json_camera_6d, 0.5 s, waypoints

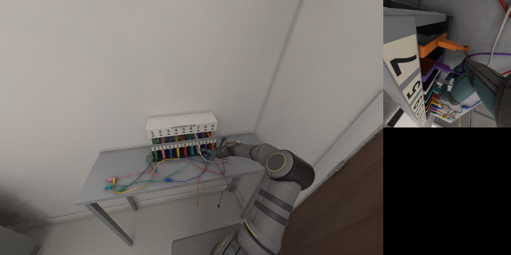R 47 154 784, -93 -21 29, -2 84 54, 3, tips 15 28 90, 15 49 92, 6 37 53. Base. Camera 1504, 0 -81 -59
{"arm": {"position": [0.047, 0.154, 0.784], "rotation": [0.362, -0.500, 0.787, -0.021, 0.839, 0.543], "gripper": 0.003, "thumb": [0.015, 0.028, 0.090], "index": [0.015, 0.049, 0.092], "middle": [0.006, 0.037, 0.053]}, "base": [0.000, 0.000, 0.000]}

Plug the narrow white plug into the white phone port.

{"arm": {"position": [0.047, 0.154, 0.784], "rotation": [0.361, -0.500, 0.787, -0.020, 0.840, 0.543], "gripper": 0.000, "thumb": [0.017, 0.045, 0.080], "index": [0.019, 0.033, 0.081], "middle": [0.006, 0.037, 0.053]}, "base": [0.000, 0.000, 0.000]}
